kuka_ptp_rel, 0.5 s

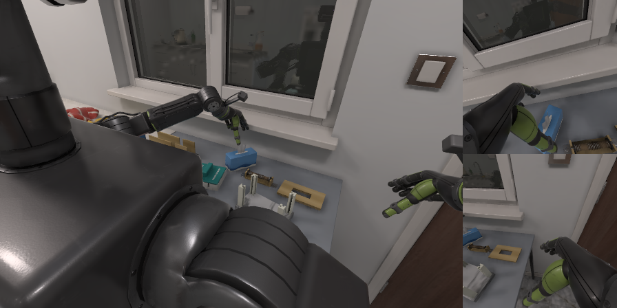R joints -6 65 32 105 87 -73 28, 437 -428 204, 13 56 -82, 98 -22 1, 96, tips 15 -12 123, 21 106 124, 4 106 125, -13 107 122, -28 104 102. L joints 68 18 -58 76 38 -68 65, 663 39 156, 13 -36 -92, -98 -17 -7, 96, tips 15 12 123, 24 -106 124, 6 -106 125, -10 -40 66, -21 -39 59. Torso joints 350. Base. Camera -67 -248 541, 78 35 -52, 43 -90 3

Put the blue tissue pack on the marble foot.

L: PTP_REL {A1 -0.89, A2 -4.93, A3 -0.86, A4 -1.33, A5 -12.86, A6 -8.17, A7 21.71}
